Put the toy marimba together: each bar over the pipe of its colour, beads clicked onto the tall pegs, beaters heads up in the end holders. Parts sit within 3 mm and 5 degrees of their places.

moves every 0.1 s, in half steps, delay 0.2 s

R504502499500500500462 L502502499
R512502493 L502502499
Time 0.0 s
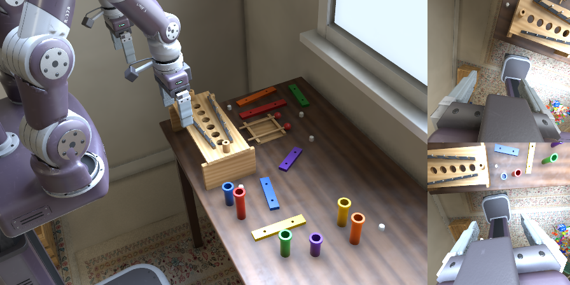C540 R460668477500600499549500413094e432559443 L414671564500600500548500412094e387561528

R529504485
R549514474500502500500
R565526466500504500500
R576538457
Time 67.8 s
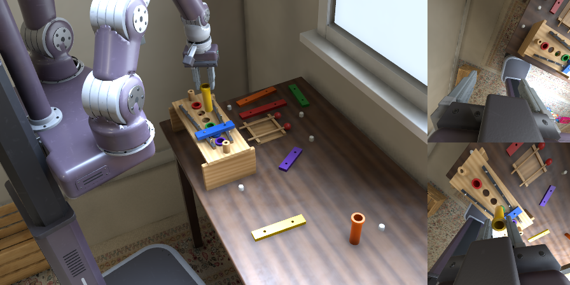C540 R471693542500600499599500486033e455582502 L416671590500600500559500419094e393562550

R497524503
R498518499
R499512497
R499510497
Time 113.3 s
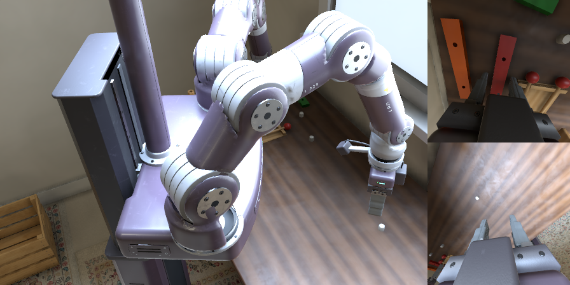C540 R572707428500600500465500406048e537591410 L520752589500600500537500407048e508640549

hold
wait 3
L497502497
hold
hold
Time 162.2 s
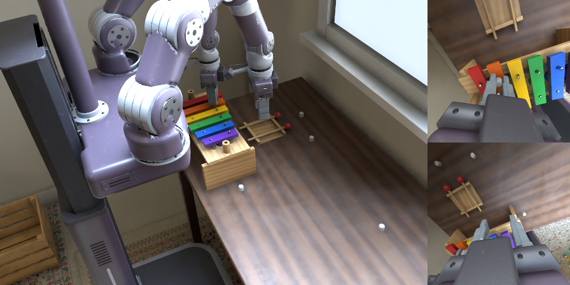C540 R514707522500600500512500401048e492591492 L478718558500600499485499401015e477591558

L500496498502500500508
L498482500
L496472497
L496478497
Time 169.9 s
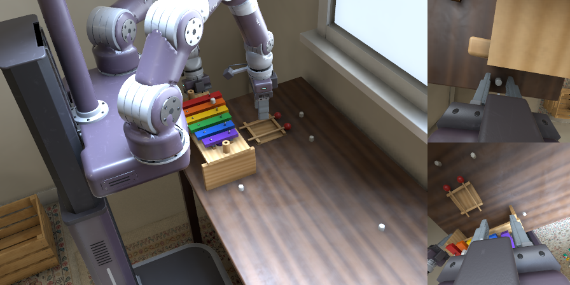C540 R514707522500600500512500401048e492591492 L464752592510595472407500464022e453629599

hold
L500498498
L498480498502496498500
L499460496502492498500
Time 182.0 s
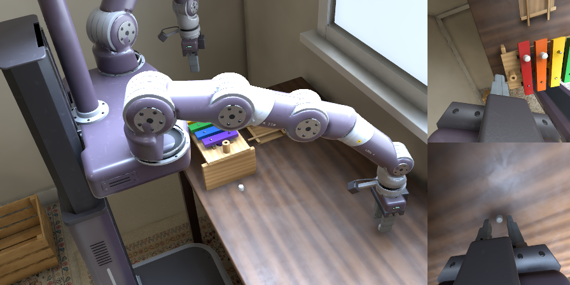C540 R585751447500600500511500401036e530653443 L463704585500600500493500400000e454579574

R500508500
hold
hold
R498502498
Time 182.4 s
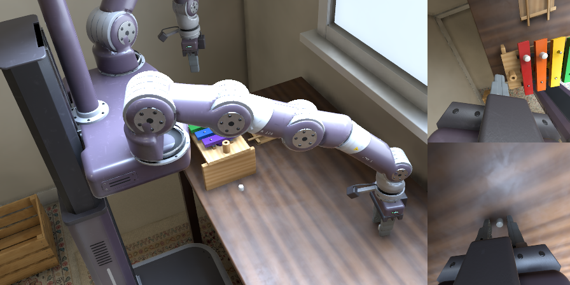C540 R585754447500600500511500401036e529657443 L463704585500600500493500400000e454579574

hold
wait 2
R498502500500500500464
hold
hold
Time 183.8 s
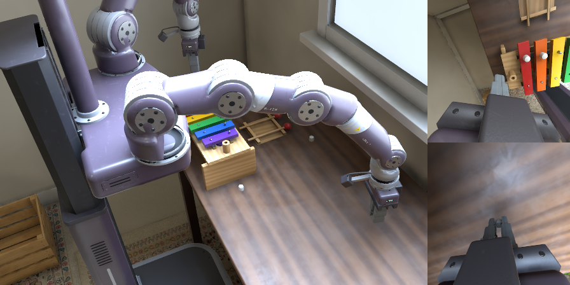C540 R579743452501600500511500401015e531634447 L463704585500600500493500400000e454579574

R413454559
R413458561
R413460561
R413462561
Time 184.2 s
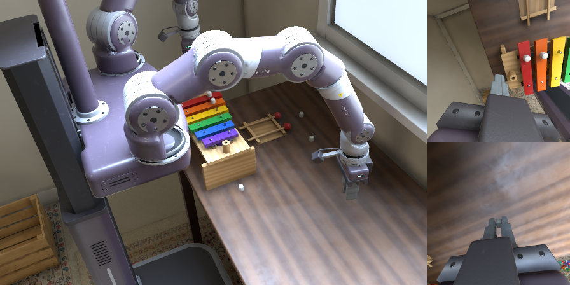C540 R561732464501600500511500401015e526615456 L463704585500600500493500400000e454579574

R413464561
R411466560
R411466560
R411466560
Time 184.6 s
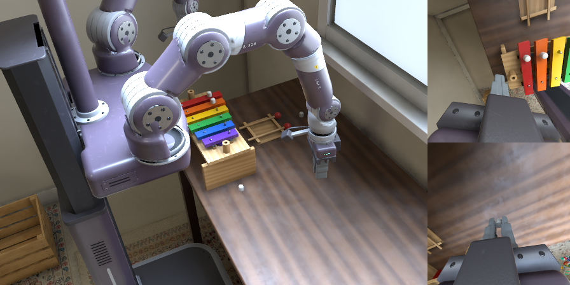C540 R544724477501600500511499401015e517603466 L463704585500600500493500400000e454579574

R411468562
R411470562
R411470562
R411470562
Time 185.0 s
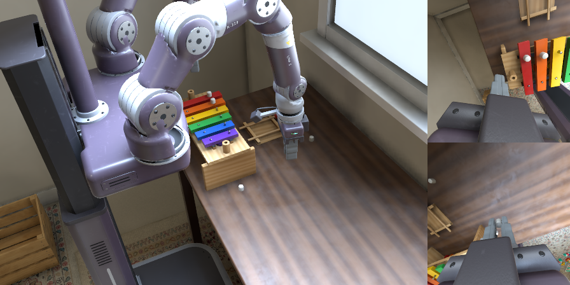C540 R526717490501600499511499401015e506594476 L463704585500600500493500400000e454579574

R411472562
R411474562502500502500
R409474562
R413476559
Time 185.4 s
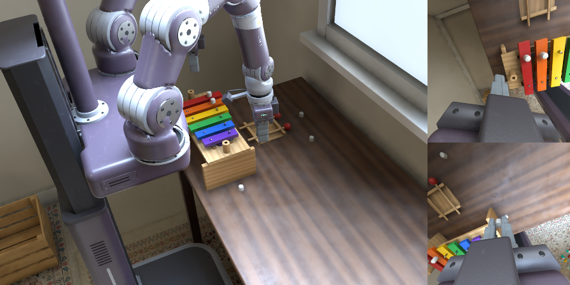C540 R508710503501600499511499401015e492588485 L463704586500600500493500400000e454579574

R422480554
R437488544
R453494532
R471504520
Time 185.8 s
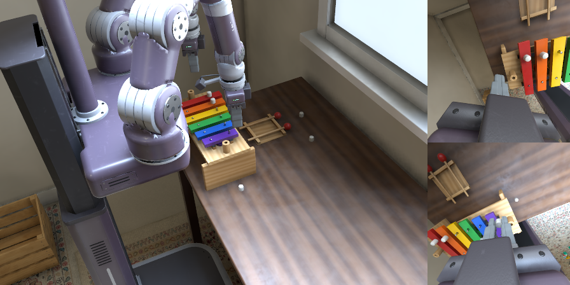C540 R492706514501600499511499401015e479584490 L463704586500600500493500400000e454579574

R487512508
R496516501
R498512500
R500508500
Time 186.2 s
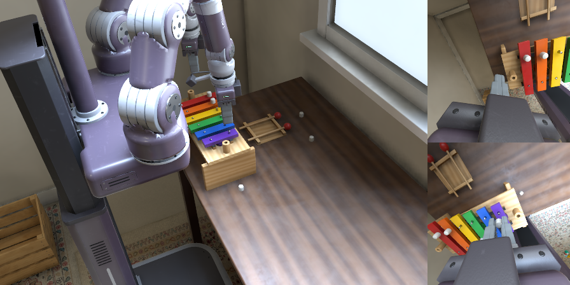C540 R488707517500600500511500401015e477586493 L463704586500600500493500400000e455579574

R500506498
hold
R498502498
hold
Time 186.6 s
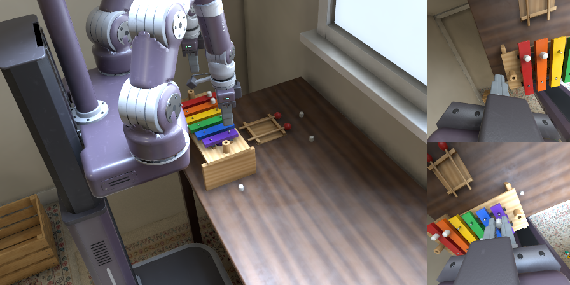C540 R488709517500600500511500401015e477587493 L463704586500600500493500400000e454579574

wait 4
R501502496
hold
hold
hold
R501516496
R501530496
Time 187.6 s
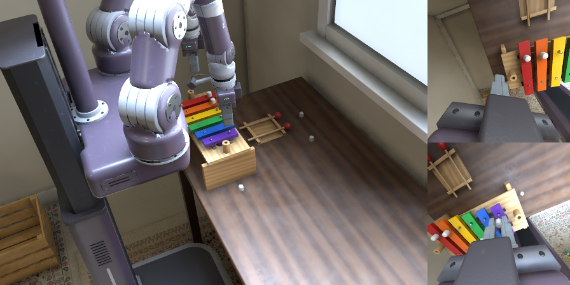C540 R488709517500600500511500401015e477587493 L463704586500600500493500400000e454579574

R501532496 L498502498
R501522496
R499514496
R498512498
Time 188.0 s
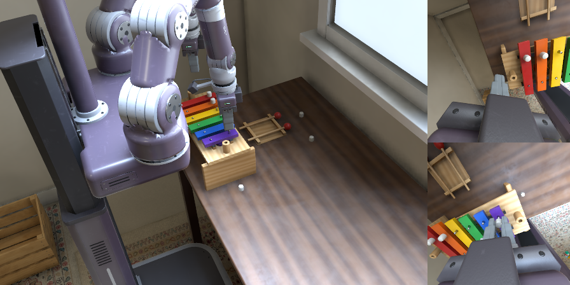C540 R489714516500600500511500401015e479591495 L463704586500600500493500400000e454579574

R498514500
R500514498
R500514498
R501512496
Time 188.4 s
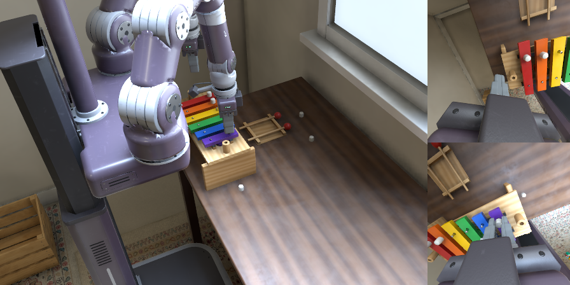C540 R488716516500600500511500401015e479593496 L463704585500600500493500400000e454579574

R501508496
hold
hold
R501502496500500500510
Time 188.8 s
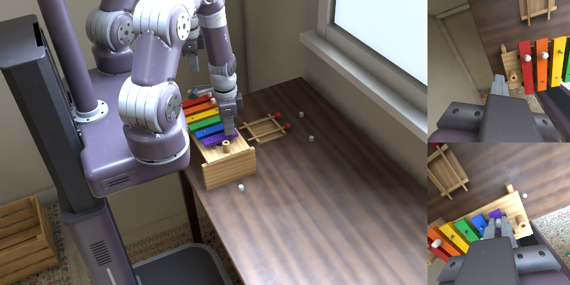C540 R488718516500600500511500401015e479594497 L463704586500600500493500400000e454579574

R501496496500500500508
R500484498
R500474498
R498480498
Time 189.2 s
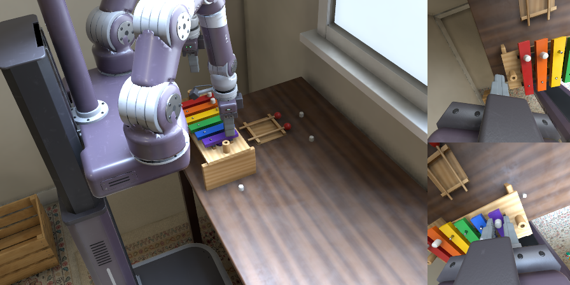C540 R489716516500600500511500401023e479593496 L463704586500600500492500400000e454579574

hold
hold
R500502498
hold
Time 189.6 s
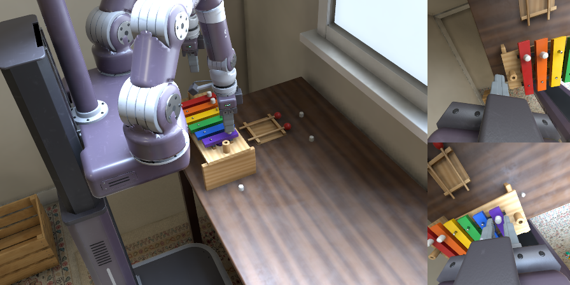C540 R489714516500600500511500401023e479591495 L463704585500600500493500400000e454579574

hold
hold
R498502498500500500477
hold
hold
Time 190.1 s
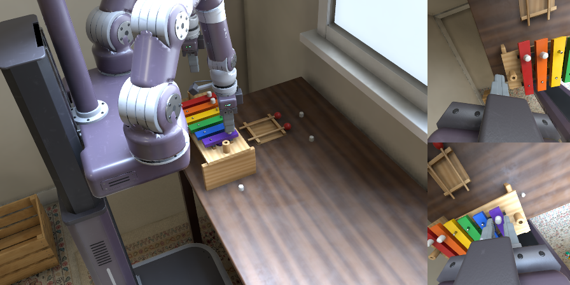C540 R489714516500600500511500401006e479591495 L463704585500600500493500400000e454579574

R500502498
R500504498
R500510498
R498512498
hold
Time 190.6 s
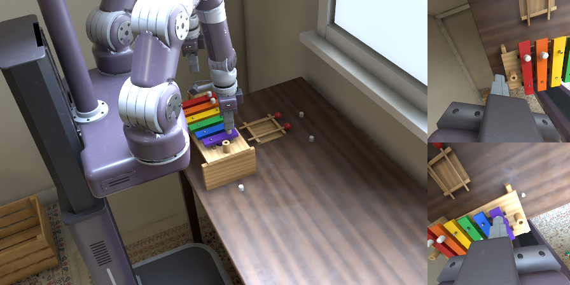C540 R489714516500600500511500401000e479591495 L463704586500600500493500400000e454579574

hold
R498512498
R498520498
R498524498
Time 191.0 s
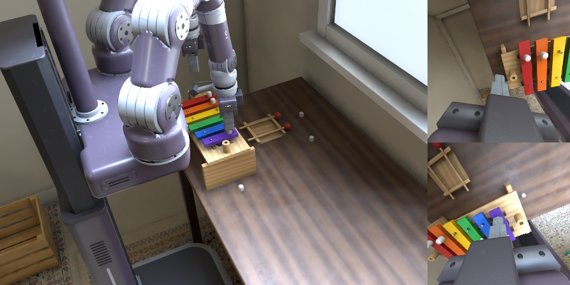C540 R489715516500600500511500401000e479592495 L463704585500600500493500400000e455579574

R498528498
R498530498
R498528498
R498518498
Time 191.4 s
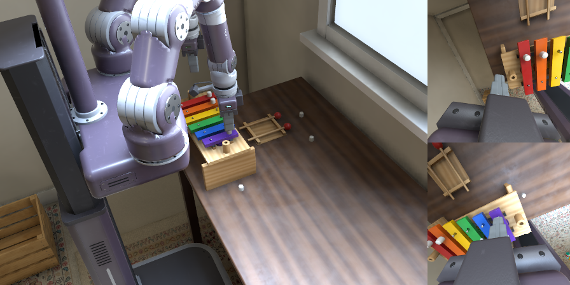C540 R489715516500600500511500401000e479592496 L463704585500600500493500400000e455579575

R499508496
R499504496
hold
hold
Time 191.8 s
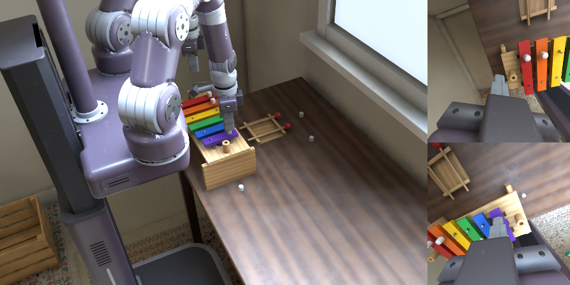C540 R489715516500600500511500401000e479592495 L463704586500600500493500400000e454579574

R498494498500500500536
R498482498500498500500
R498464498504488499500
R498452498506478497500
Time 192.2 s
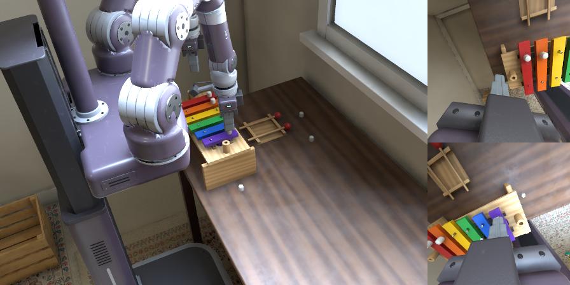C540 R489714516500600500511500401027e479590495 L463704586500600500493500400000e454579574

R501440494507468495500
R501432492507464495500
R502428488507462495500
R502428484507462493500
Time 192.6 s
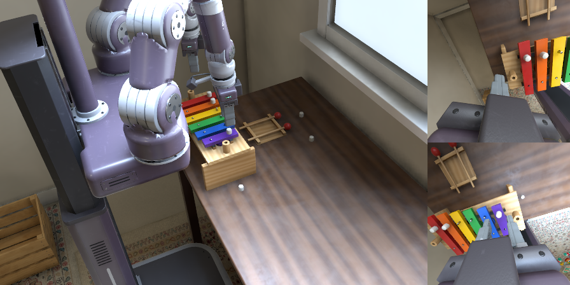C540 R489702516502600504529503404036e476580487 L463704585500600500493500400000e454579574

R505424477505460493500
R507428465501462494500
R510448443499462494500
R514476425499462492500
